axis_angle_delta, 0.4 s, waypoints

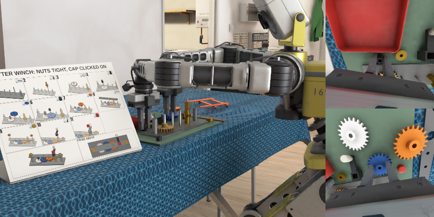R 505 -98 44, 0 0 -100, -22 -97 0, 34. L 523 99 28, 0 0 -100, -47 -88 0, 17. Base. Camera -129 1415 367, 40 -90 -19, -92 -40 0

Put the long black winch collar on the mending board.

right position: 0.0 0.0 0.0; rotation: -0.43 0.82 -0.38 0.6
left position: 0.0 0.0 0.0; rotation: 0.71 -0.15 0.69 0.6; gripper: 3.2
base: -0.1 0.0 0.0
